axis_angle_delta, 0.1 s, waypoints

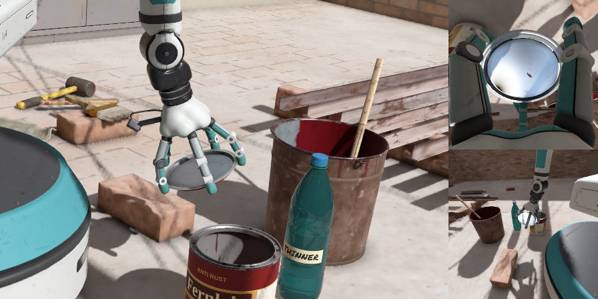R 501 117 255, 36 10 -93, 79 49 36, 146, tips 0 -82 147, 93 -30 144, 48 65 147, -47 65 147, -93 -30 144. Camera 457 -1233 792, 6 94 -34, 99 -3 10

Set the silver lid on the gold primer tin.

position: 3.7 -8.9 -0.4; rotation: -0.31 0.86 -0.39 12.7; gripper: 13.3; thumb: 0.0 0.9 0.2; index: 0.0 0.0 0.0; middle: -0.5 -0.6 0.2; ring: 0.5 -0.6 0.2; little: 0.0 0.0 0.0
